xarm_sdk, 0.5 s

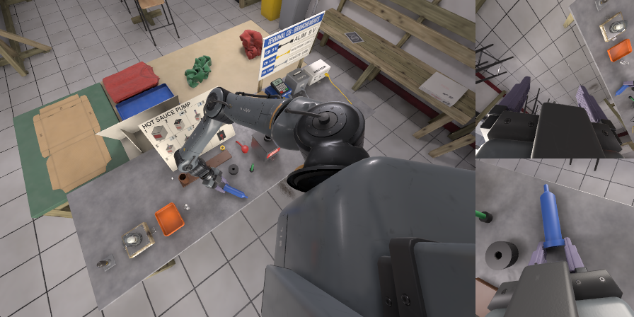R 286 -274 840, -56 13 -82, 22 97 0, 38. L 423 358 1284, 0 0 -100, 0 -100 0, 94. Base. Head -79 66. Camera 171 -59 1717, 8 -40 -91, -98 -19 0
right.set_servo_cartesian([286.1, -273.7, 840.0, -179.9, -35.0, 167.1])
right.set_gripper_position(343)
left.set_servo_cartesian([423.5, 357.8, 1283.7, 180.0, 0.0, 0.0])
left.set_gripper_position(850)
base.move(0.0, 0.0, 0.0)
head.move(-79.1, 65.7)

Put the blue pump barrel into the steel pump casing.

right.set_servo_cartesian([278.7, -285.1, 873.1, -182.8, -32.2, 170.0])
right.set_gripper_position(255)
base.move(-0.3, -0.1, 0.0)
